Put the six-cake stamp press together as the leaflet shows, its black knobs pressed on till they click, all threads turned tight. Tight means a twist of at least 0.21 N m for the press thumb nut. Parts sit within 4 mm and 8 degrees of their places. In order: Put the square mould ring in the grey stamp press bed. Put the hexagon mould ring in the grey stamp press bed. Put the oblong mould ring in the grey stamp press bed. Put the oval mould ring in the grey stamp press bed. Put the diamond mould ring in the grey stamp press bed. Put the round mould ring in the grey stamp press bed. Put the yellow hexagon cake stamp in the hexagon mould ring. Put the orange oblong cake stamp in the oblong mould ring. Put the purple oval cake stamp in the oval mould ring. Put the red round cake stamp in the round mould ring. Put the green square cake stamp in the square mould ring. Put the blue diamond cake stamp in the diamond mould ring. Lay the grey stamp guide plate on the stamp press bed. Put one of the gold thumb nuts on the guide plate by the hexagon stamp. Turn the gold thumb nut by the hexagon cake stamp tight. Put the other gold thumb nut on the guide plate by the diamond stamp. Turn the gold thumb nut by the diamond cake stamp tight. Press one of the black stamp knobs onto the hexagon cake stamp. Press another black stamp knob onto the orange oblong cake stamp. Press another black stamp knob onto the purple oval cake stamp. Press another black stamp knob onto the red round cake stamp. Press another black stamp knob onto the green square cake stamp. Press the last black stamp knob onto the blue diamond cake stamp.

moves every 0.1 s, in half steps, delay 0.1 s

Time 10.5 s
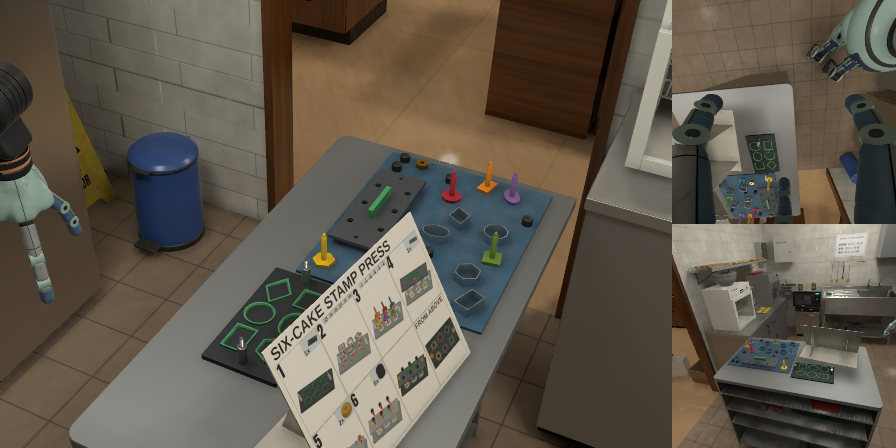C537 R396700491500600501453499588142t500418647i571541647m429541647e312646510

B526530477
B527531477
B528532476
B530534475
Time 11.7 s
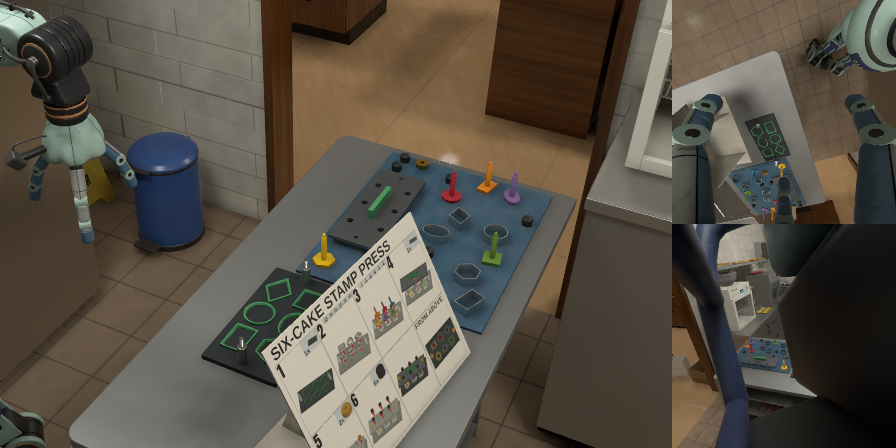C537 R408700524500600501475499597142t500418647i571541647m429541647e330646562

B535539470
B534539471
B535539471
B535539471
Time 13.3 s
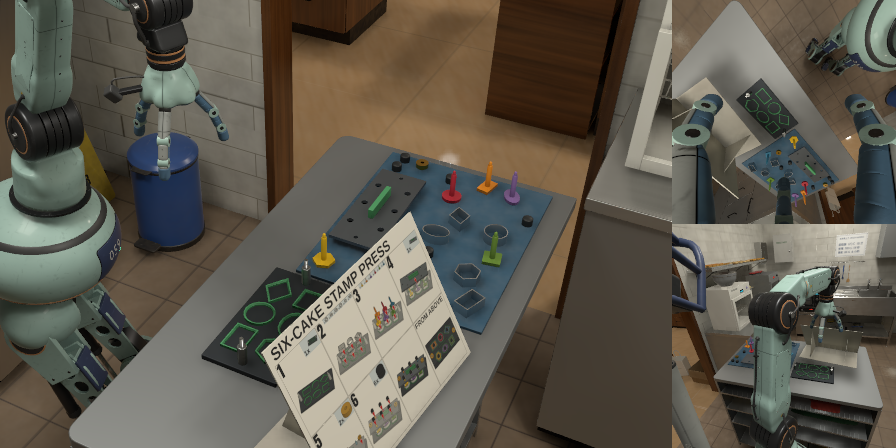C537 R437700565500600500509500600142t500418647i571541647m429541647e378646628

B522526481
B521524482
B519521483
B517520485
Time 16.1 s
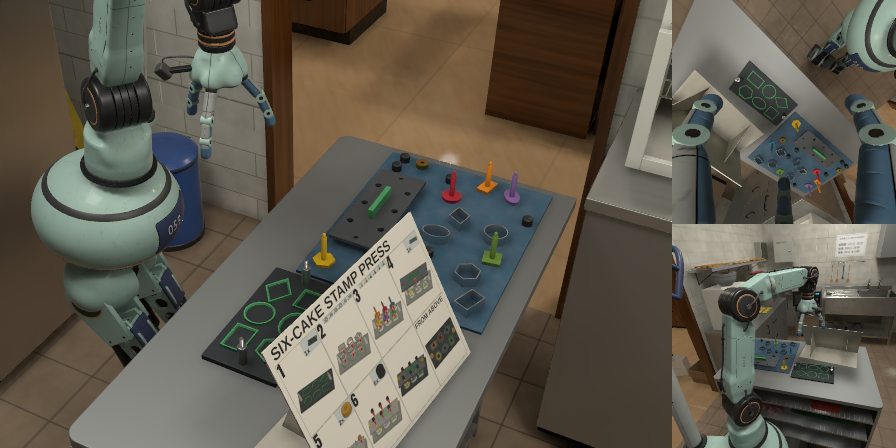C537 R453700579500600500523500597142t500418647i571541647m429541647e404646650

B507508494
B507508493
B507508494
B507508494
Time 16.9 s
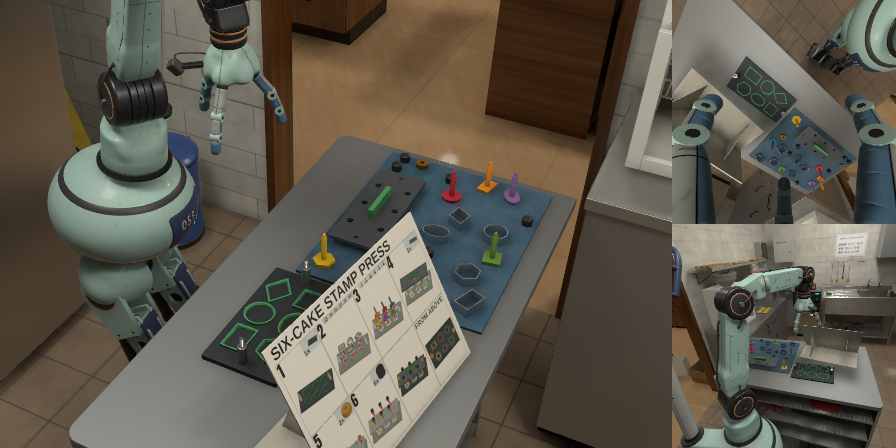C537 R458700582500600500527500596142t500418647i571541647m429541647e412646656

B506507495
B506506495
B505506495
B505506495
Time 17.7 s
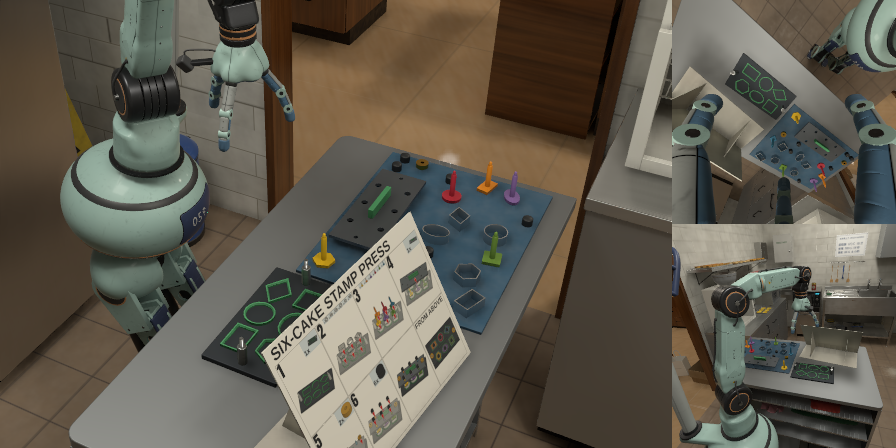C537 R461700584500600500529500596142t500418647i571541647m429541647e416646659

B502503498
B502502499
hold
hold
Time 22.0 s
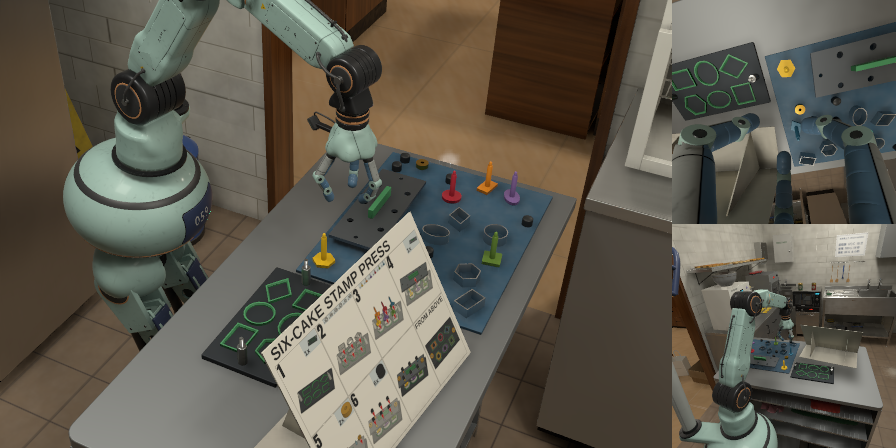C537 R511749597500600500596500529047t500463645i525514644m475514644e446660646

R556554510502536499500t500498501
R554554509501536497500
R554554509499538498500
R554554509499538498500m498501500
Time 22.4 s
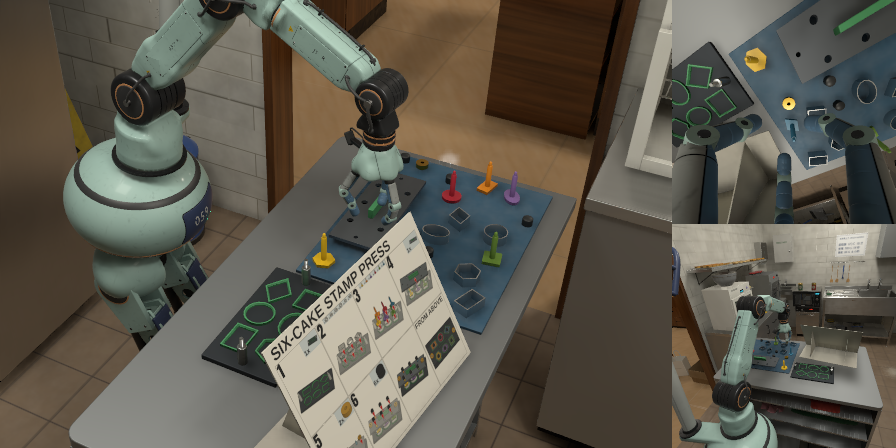C537 R522759599499600500600500505057t500462646i531518647m469519647e454666644

R556556508499536498500i501501500
R558560507499532498500
R560566509499526498500
R554564509499518498500
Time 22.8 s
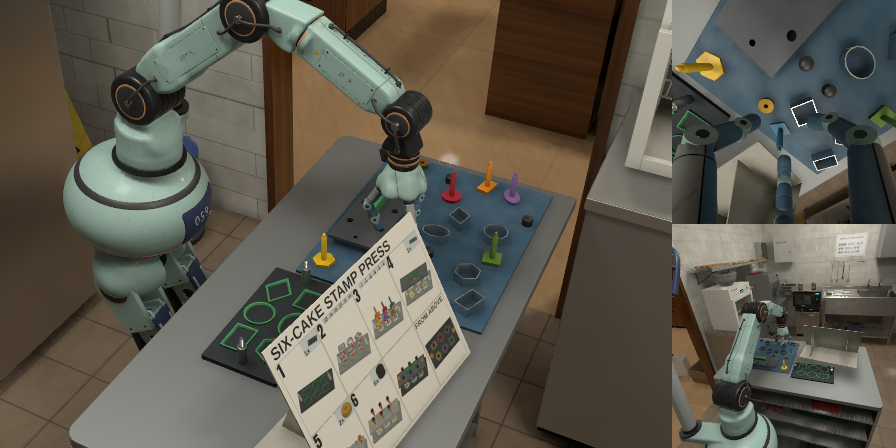C537 R536774602500600500597500475060t500462646i533519647m467520647e467680641

R547558507
R531544504
R518532504500500500500
R507516502
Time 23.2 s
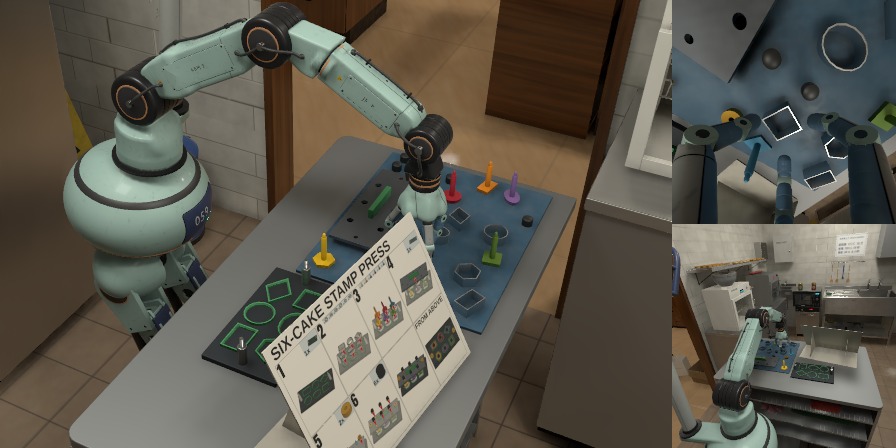C537 R545785603500600500595500470060t500462646i533519647m467520647e474689640

R503504501
hold
hold
hold
R497510499
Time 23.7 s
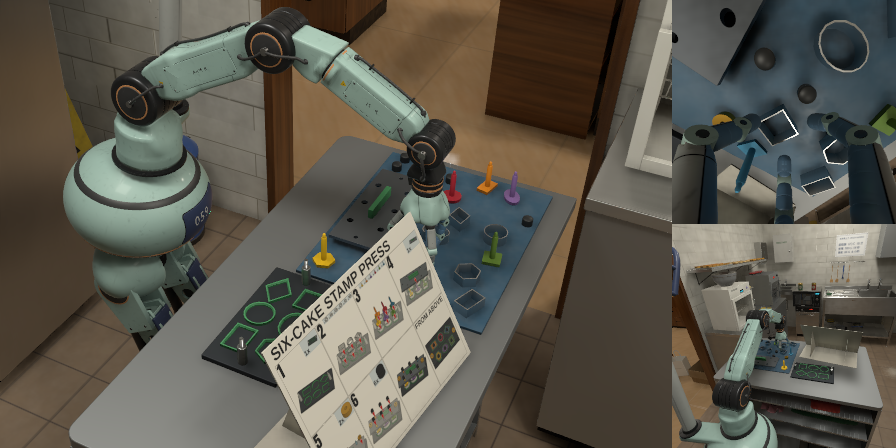C537 R545786603500600500595500470060t500462646i533519647m467520647e474689640

R497520497
R497526497
R497524499
R500522500499500498500
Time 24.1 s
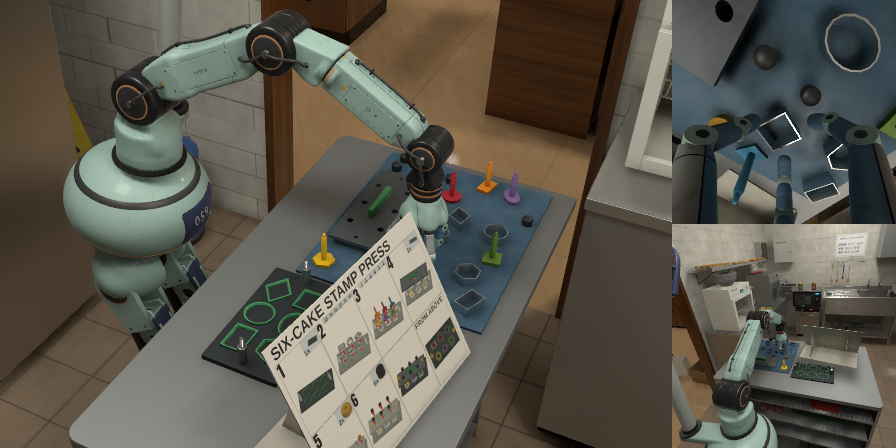C537 R545791603500600500595500470060t500462646i533519647m467520647e475691639

R500518500
R500512500
hold
hold
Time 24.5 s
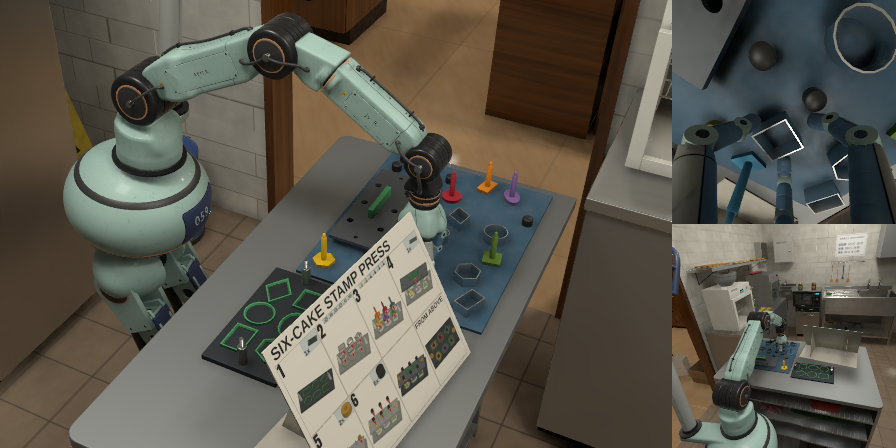C537 R545794603500600500595500470060t500462646i533519647m467520647e475692639

hold
Rt500511500i489494500m510494500
hold
Rt500511500i489494500m510494500
Rt500501500i498499499m502498499
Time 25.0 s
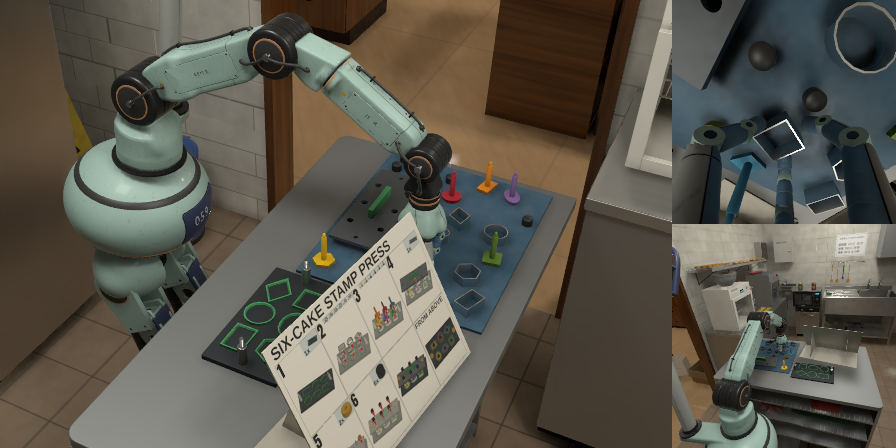C537 R545794603500600500595500470046t500469647i525515647m472518647e475692639

R500500500t500503498i497498498m505494497
Rt500507497i494496496m509491495
Rt500509496i492495496m511490495
Rm509491496
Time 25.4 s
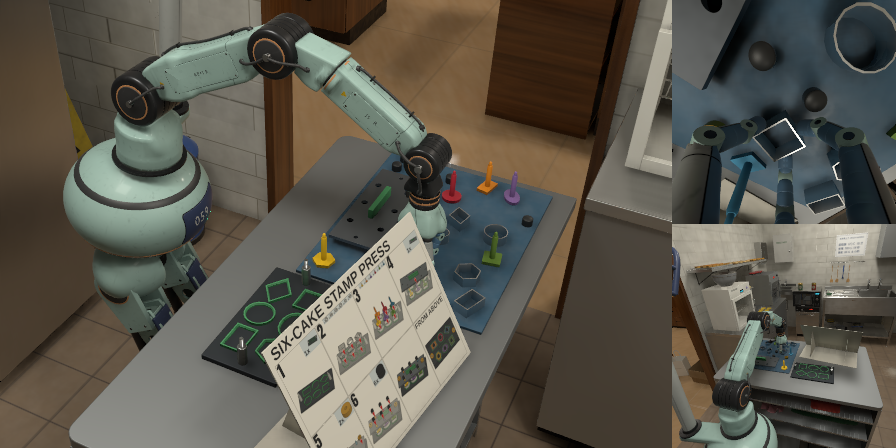C537 R545794603500600500595500470041t500469646i519511644m474517646e475692639

Rt500510497m510490496
Ri496498499
Rm509490496
hold
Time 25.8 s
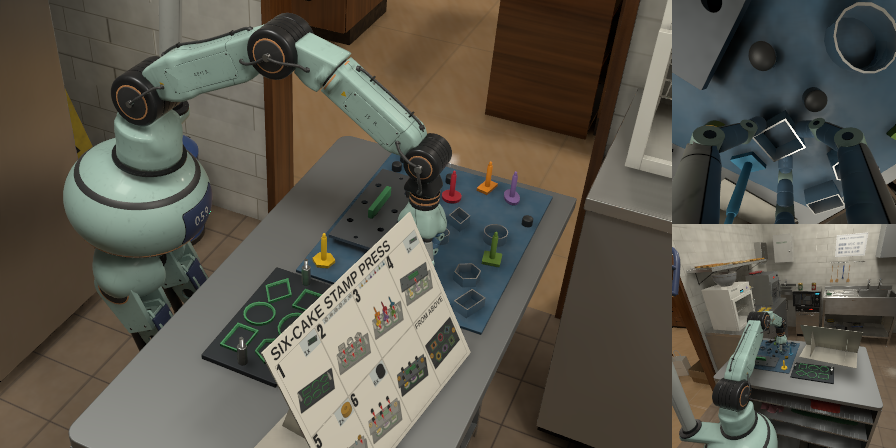C537 R545794603500600500595500470040t500469646i519511644m474517646e475692639

hold
R500480500
R496458501m509489496
R485436501500498500500
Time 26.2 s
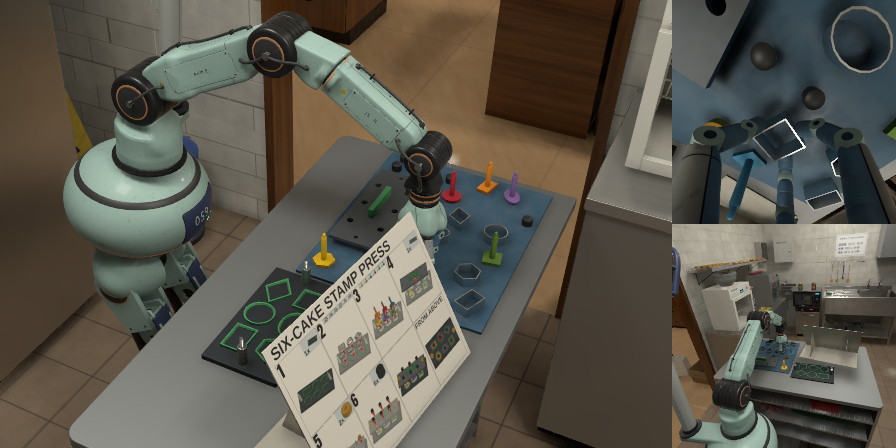C537 R545789603500600500595499470040t500469646i519511644m474517646e474690639

R470426500500496500500
R446424498501492502500i496497498m508488496
R425430492501486502500
R409446483501484502500
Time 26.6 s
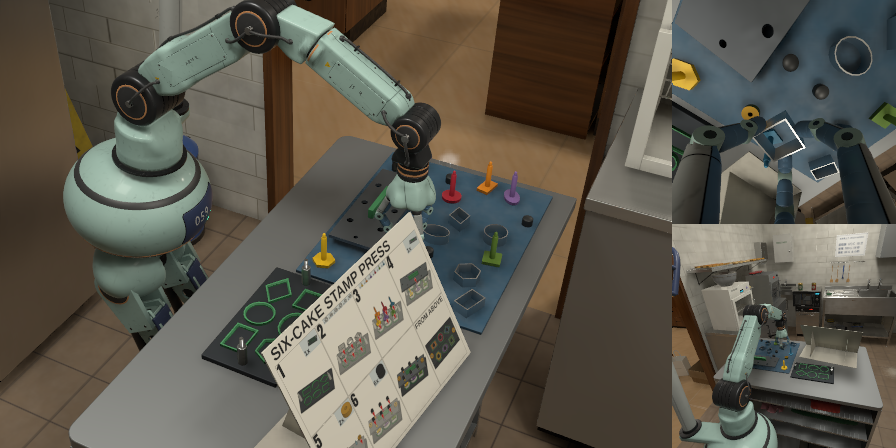C537 R536775602500600500597500474040t500469646i519511644m474517646e467680641

R402460475501482502500
R399476465501482502500
R400490456499482503500i497498499
R403504447499482503500
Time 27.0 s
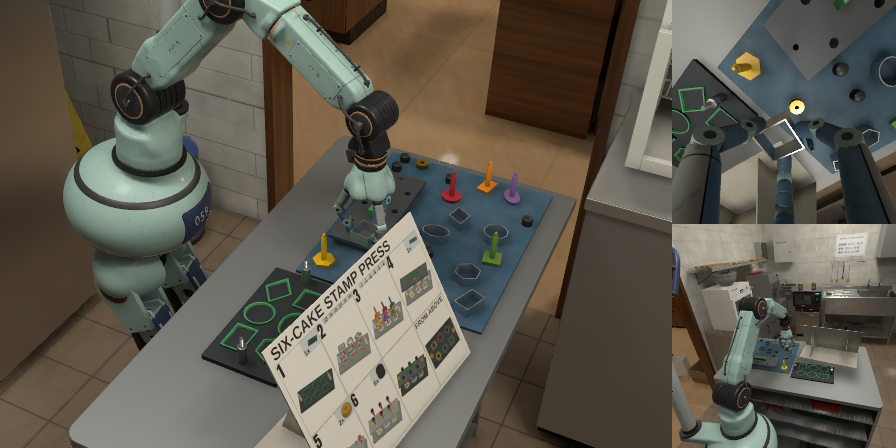C537 R512768594500600499599500489040t500468646i519511644m473516646e450665642

R409514441499482503500
R421532438499484503500
R437548440499486503500
R458558451
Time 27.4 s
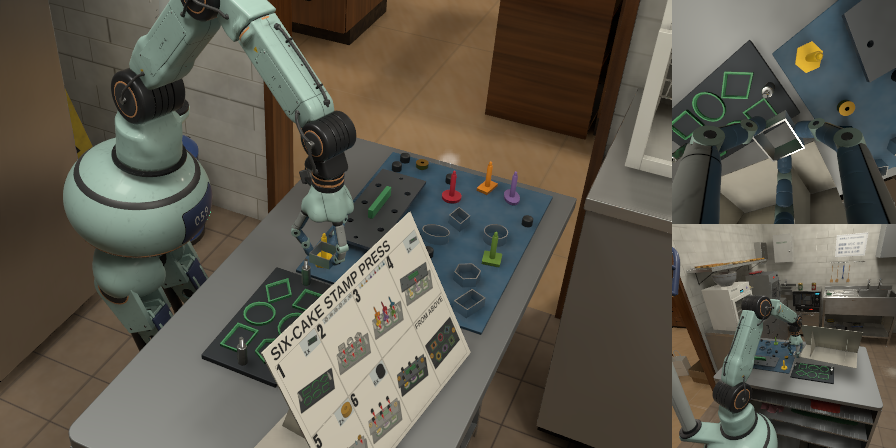C537 R496773583500600499600500500040t500468646i519511644m473516646e445663638

R477558466500496500500i498497499m508488496
R492548482
R498534494498500501500
R500520500
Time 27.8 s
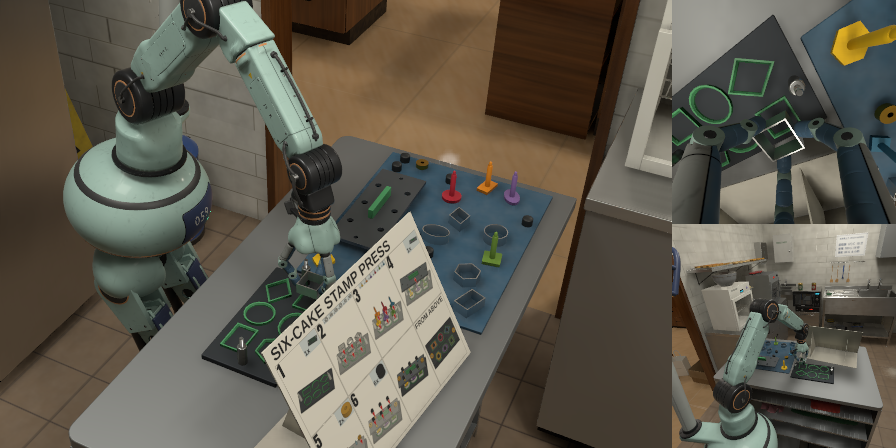C537 R492785576500600499600500503040t500468646i519511644m473516646e447669630

hold
hold
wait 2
R500502500
R498506501
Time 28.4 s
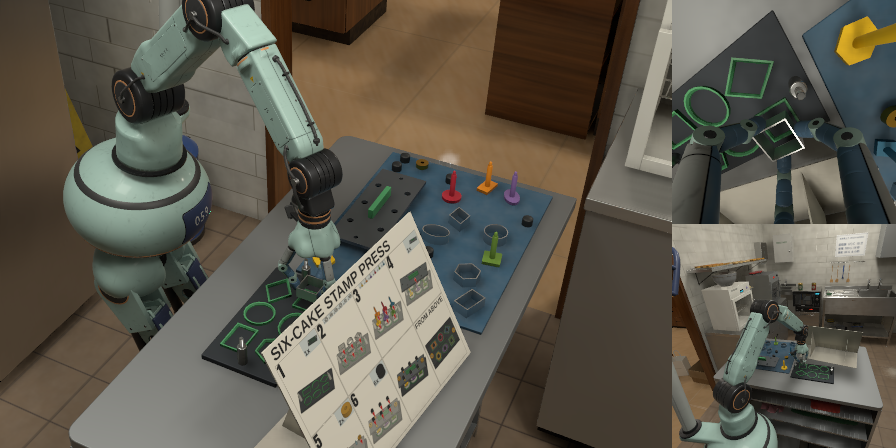C537 R492786576500600499600501503040t500468646i519511644m473516646e448669630

R498510501501498502500
R497512499
R499512498501498502500
R498512501t500511497i499498500
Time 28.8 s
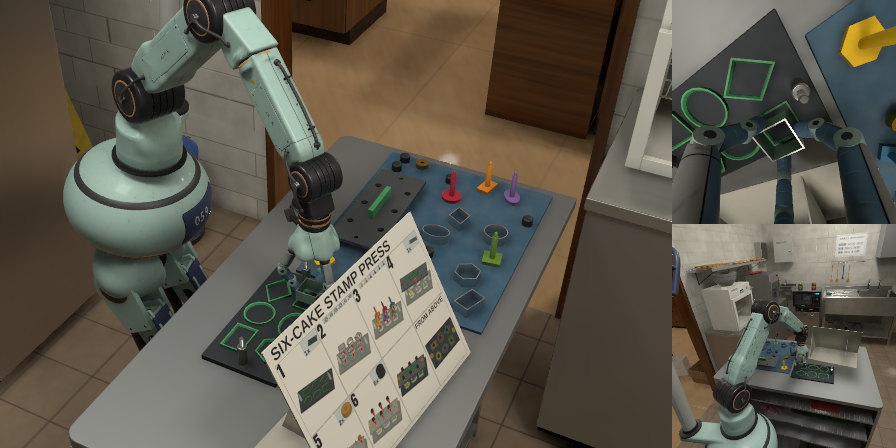C537 R492788576498600499600502504040t500468646i519511644m473516646e449671629

R498510501500498500500
R500510500
R500512500
R500512500
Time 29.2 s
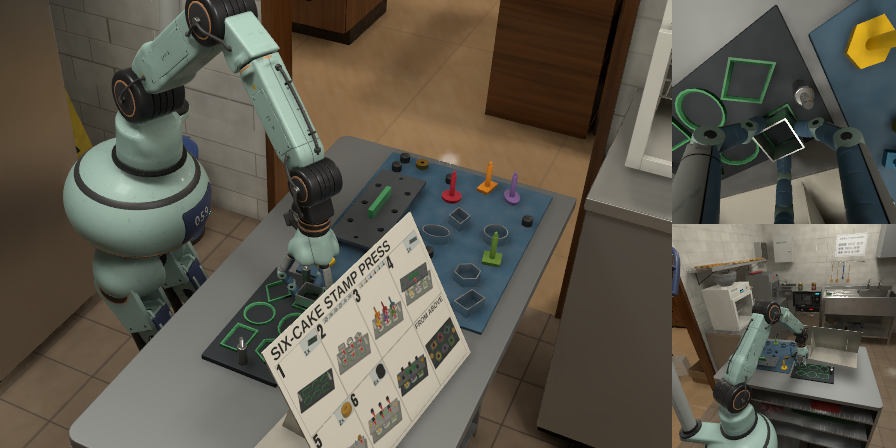C537 R491791576498600499600502505041t500468647i519510645m473516646e449672628

R500510500
R500510500
R500510500
hold
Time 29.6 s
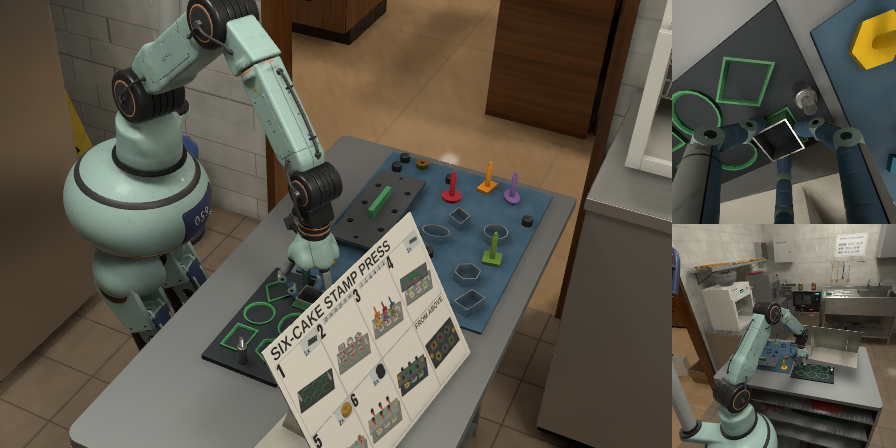C537 R491792576498600499600502505041t500468647i520510645m473516646e450673627

R500500500
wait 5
R500500500t500507498i499499499m506493498
Rt500502500i499500500m501498500
R500498500t500498500i501501500m499501500
R500494500t500496500i503502500m497501500
R500480500t500494500i508504501m495502500
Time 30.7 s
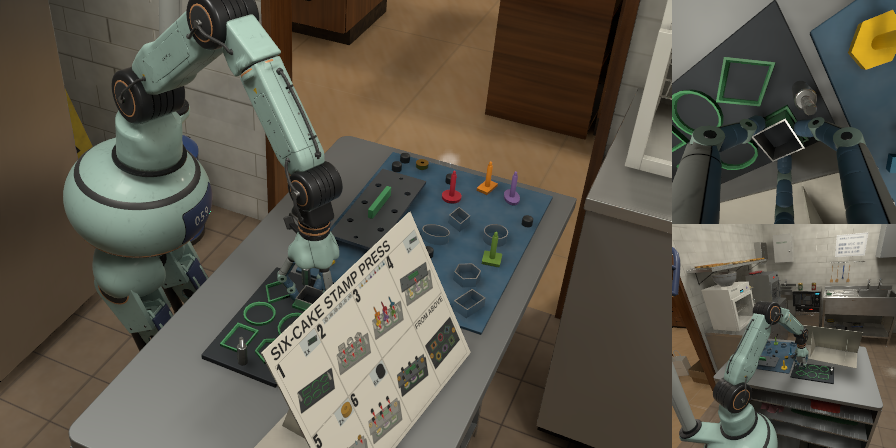C537 R491792576498600499600502505044t500466647i520511645m472517647e450672628

R500462500t500494499i510506501m494502499
R498444507t500498500i509506502m497501500
R502434518t500501500
R526442539500496500500m501500500
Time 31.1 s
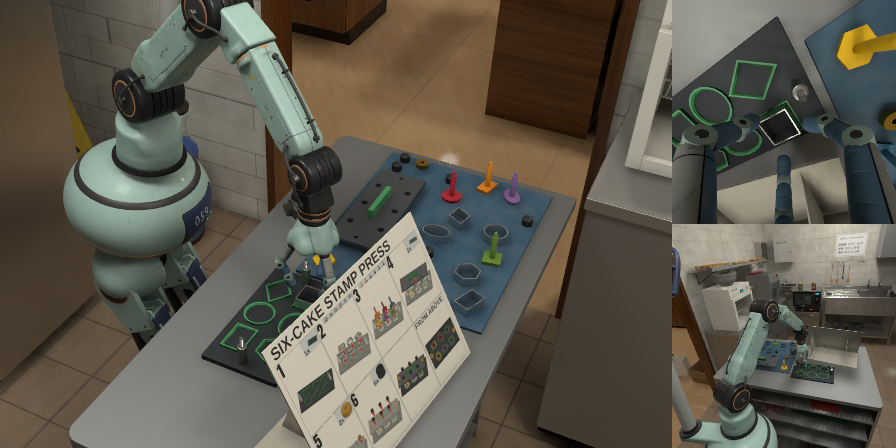C537 R491781578499600499600501505058t500462647i530517647m467519646e446667632

R552458558499490498500i502501500
R574474561497484499500
R587484556497478499500i501501500
R592492546499476496500
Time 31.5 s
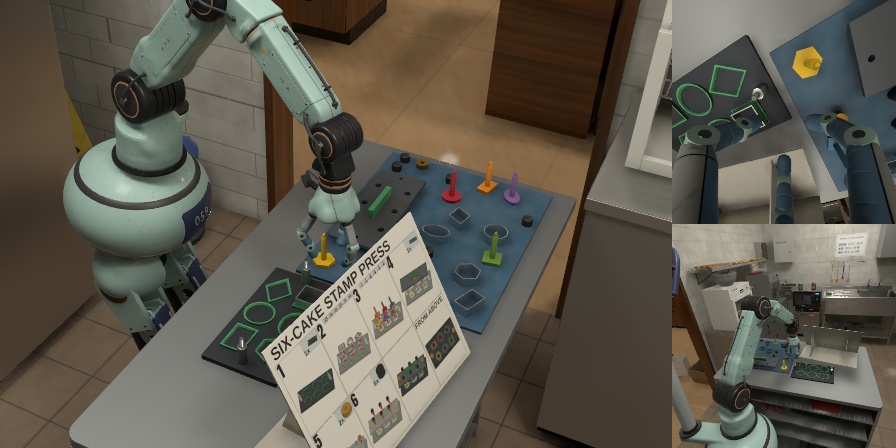C537 R506774591500600497599501517058t500463647i532518647m468519646e449665640

R596498539498476494500
R600500531498476494500
R600502525499476496500
R604506519498476494500
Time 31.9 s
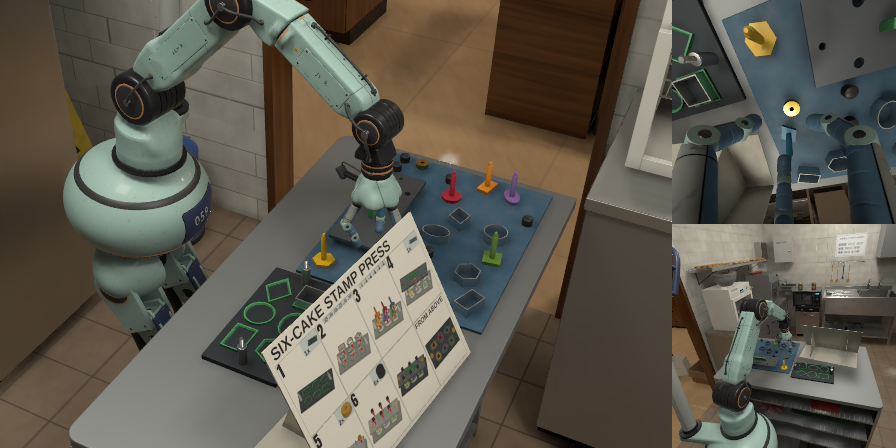C537 R525773597503600496595499532058t500463647i532518647m468519646e456669642

R602510513498478494500
R601512505498478494500
R601516499498476494500
R597522492498480494500
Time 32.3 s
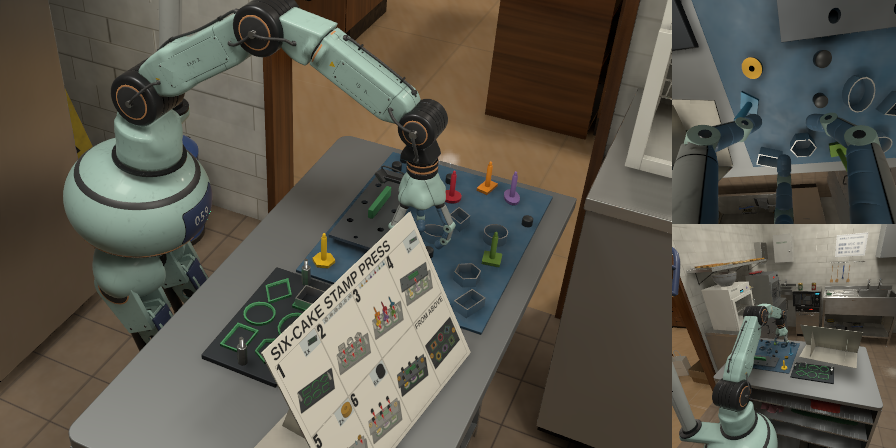C537 R550776600507600495586497551058t500463647i532518647m468519646e472686640

R590528485498484494500
R574532483499490496500
R555534483
R534532488
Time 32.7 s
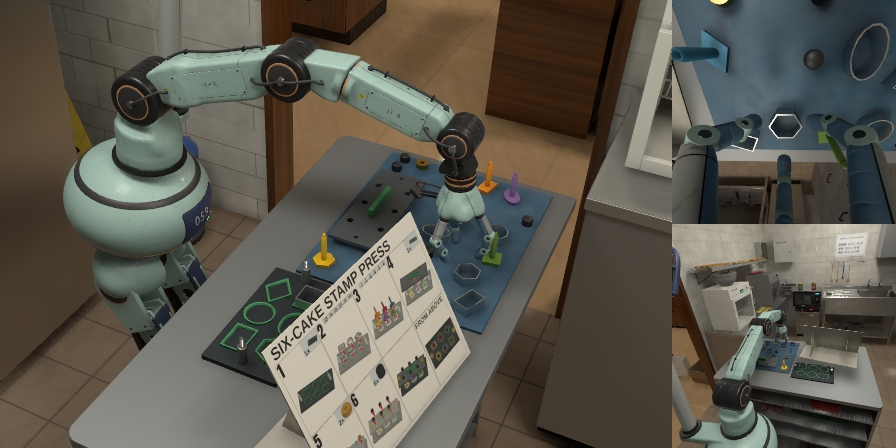C537 R565782598508600495582496557058t500463647i532518647m468519646e481704638

R517526494
R507514495
R501506497
hold
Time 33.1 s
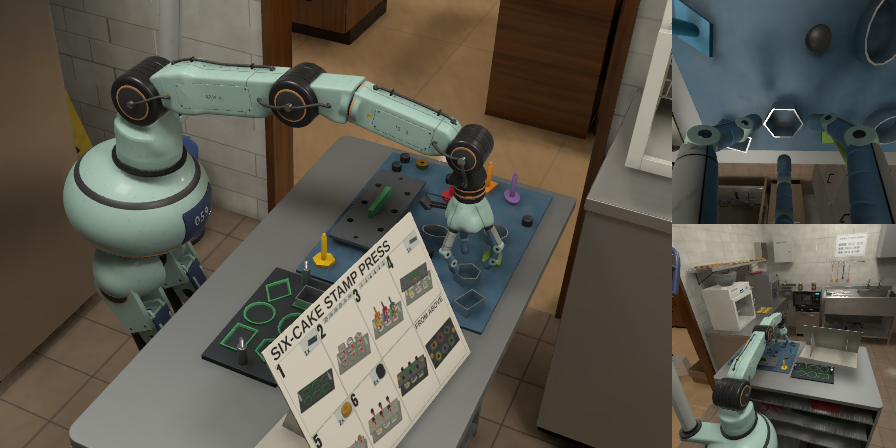C537 R569786596509599495582495557058t500463647i532518647m468519646e484717636

hold
hold
R500510500
R501520497502498499500
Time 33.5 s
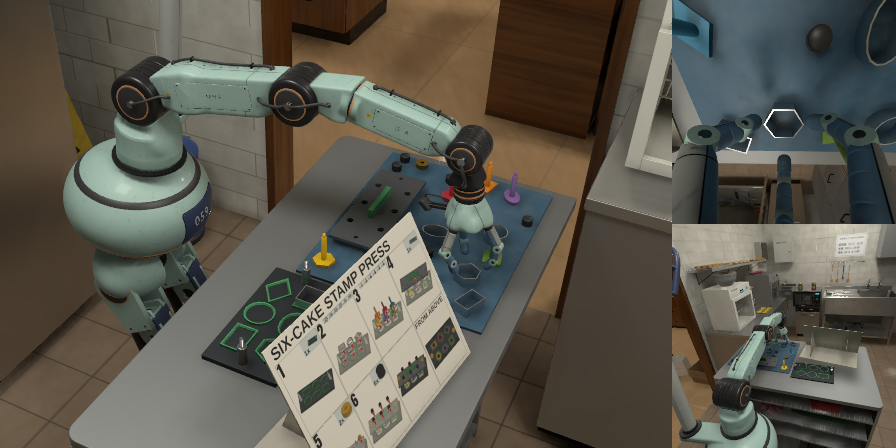C537 R569787596509599495582495557058t500463647i532518647m468519646e484716636

R501524497
R499526498
R500522500
R500518500
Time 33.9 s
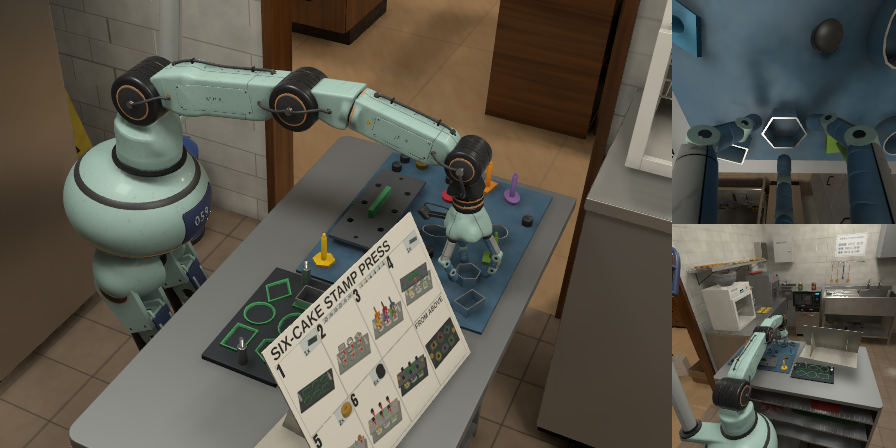C537 R569792596509599496581495558058t500463647i532518647m468519646e485719636

R500510500
hold
hold
Rt500505500i495497500m505497500
Rm508495500
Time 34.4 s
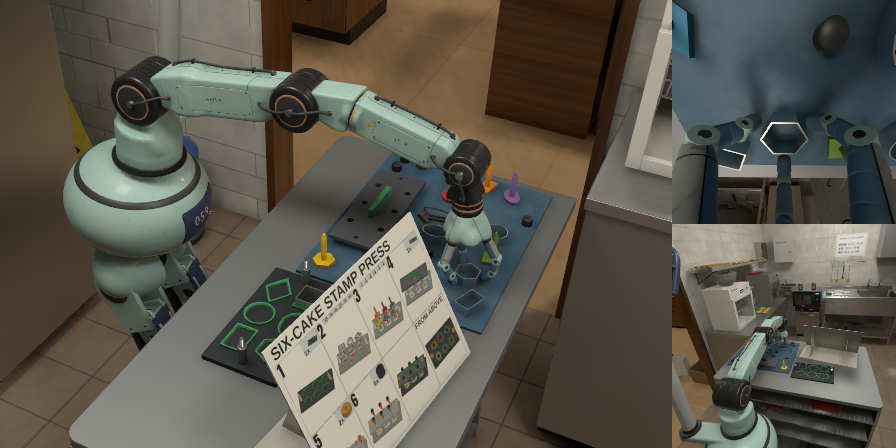C537 R569794596510599496581494558058t500463647i532518647m468519646e485719636

Rt500505500m504498500
Rt500505500i495497500m504498500
Rt500502499i497498499
Rt500505498i493496497m506496498
